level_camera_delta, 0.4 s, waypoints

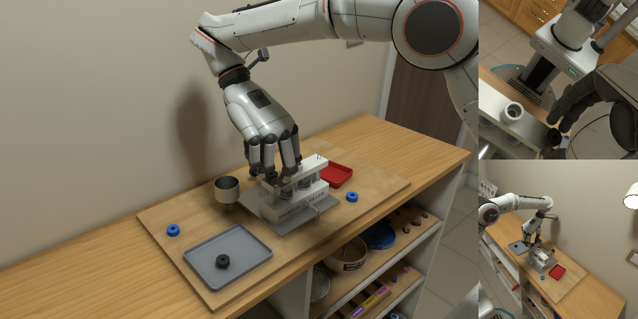R 51 427 651, 1 100 2, 64 1 -77, 33, tips 22 39 177, 34 94 178, 8 94 178, -14 57 94, -30 55 85. Base. Camera 577, -2 52 85, 100 4 0

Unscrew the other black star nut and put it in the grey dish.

R500499499498547501501t500500500i500500500m500499500r500501499l500500500 B500500500
